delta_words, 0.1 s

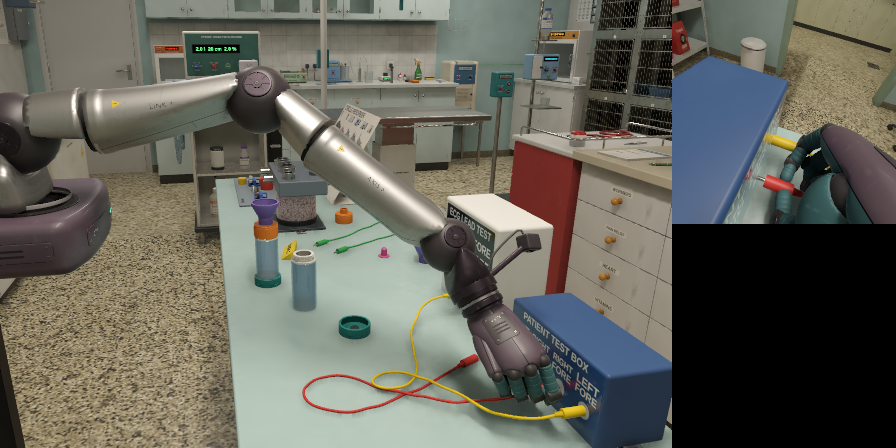R 276 455 645, 41 91 7, 18 0 -98, 1, tips 16 35 106, 19 56 108, 6 45 64, -10 43 57, -22 42 52. Base. Camera 486, 0 31 95, 100 0 0

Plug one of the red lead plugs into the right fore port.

R right 12 up 2 away 6 tipaway 0 close 1t501513494i502486492m500500499r500500500l500500499 B500500500
